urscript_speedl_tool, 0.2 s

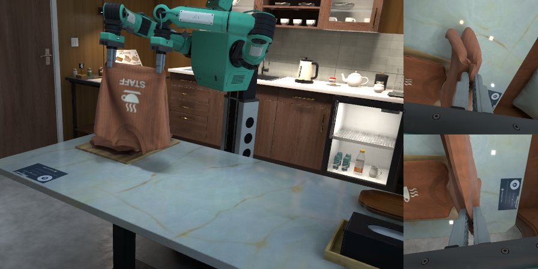R -364 157 1472, -4 99 -12, -34 -13 -93, 8. L -154 159 1394, -4 99 -12, -33 -12 -94, 7. Base. Camera 1338, 2 28 96, 100 -6 0

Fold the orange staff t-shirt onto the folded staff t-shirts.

speedl(in_tool([-0.153, 0.038, 0.008, -0.19, -0.05, 0.19]), a=5) # right
rq_move(244) # right
speedl(in_tool([-0.153, 0.080, 0.009, -0.18, -0.05, 0.19]), a=5) # left
rq_move(241) # left
set_base([0.000, 0.000, 0.00])
